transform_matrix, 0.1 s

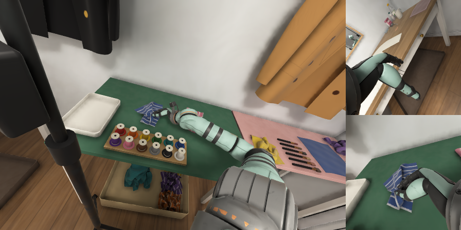R 500 -508 48, 73 47 -49, 39 -88 -27, 0, tips 14 31 104, 18 44 104, 5 41 106. L 666 220 168, 0 0 -100, -99 -16 0, 81, tips 13 10 103, 18 -89 104, 3 -89 105. Base. Head -55 30. Camera 210 -75 500, 31 -71 -63, -78 -57 26
right matrix: 0.559 0.389 0.732 0.500 -0.008 -0.881 0.474 -0.508 0.829 -0.271 -0.489 0.048; gripper: 0.000; thumb: 0.014 0.031 0.104; index: 0.018 0.044 0.104; middle: 0.005 0.041 0.106
left matrix: 0.162 -0.987 -0.002 0.666 -0.987 -0.162 -0.002 0.220 0.002 0.002 -1.000 0.168; gripper: 0.081; thumb: 0.013 0.010 0.103; index: 0.018 -0.089 0.104; middle: 0.003 -0.089 0.105
base: 0.000 0.000 0.000
head: -0.961 0.522

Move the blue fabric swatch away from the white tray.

right matrix: 0.554 0.391 0.735 0.497 -0.013 -0.879 0.477 -0.509 0.832 -0.274 -0.482 0.044; thumb: 0.015 0.047 0.097; index: 0.017 0.035 0.100; middle: 0.004 0.034 0.101
